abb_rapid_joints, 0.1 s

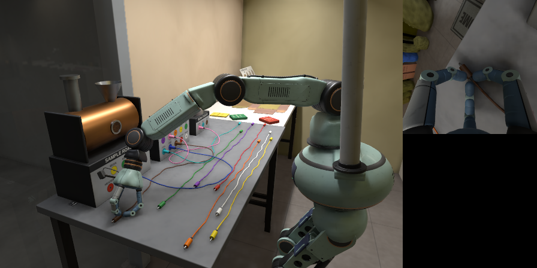R joints -31 72 46 41 47 89, 541 506 8, -6 59 -81, 8 -80 -59, 13, tips 0 -15 133, 13 7 133, -13 7 133. Torso joints 288. Base. Camera 4 1033 534, 40 -85 -34, -91 -42 -1
MoveAbsJ [-31.3,72.1,46.2,41.2,47.0,88.5], vmax, fine, tool0;
g_MoveTo 13.3;
Set_thumb [0.0,-14.6,132.9];
Set_index [12.6,7.1,132.5];
Set_middle [-13.1,7.2,133.0];
Set_torso [287.5];
Set_base [0.0,0.0,0.0];

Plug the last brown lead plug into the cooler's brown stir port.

MoveAbsJ [-31.3,72.9,45.5,41.1,47.1,88.5], vmax, fine, tool0;
g_MoveTo 7.4;
Set_thumb [0.0,-14.7,132.0];
Set_index [8.6,5.0,132.5];
Set_middle [-8.2,5.2,132.9];
Set_base [0.2,0.1,0.0];
